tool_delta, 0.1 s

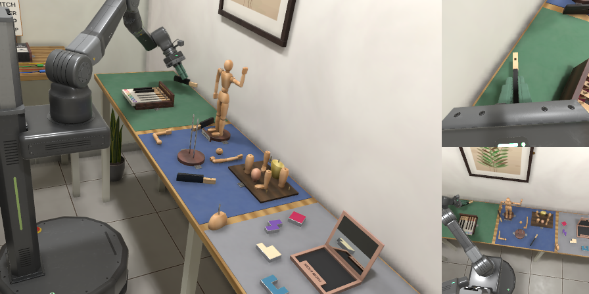R -88 704 1950, 60 75 -27, -45 3 -89, 9. Base. Camera 799, 6 48 87, 99 -13 0

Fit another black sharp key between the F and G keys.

R511529485512502486491 B500500500
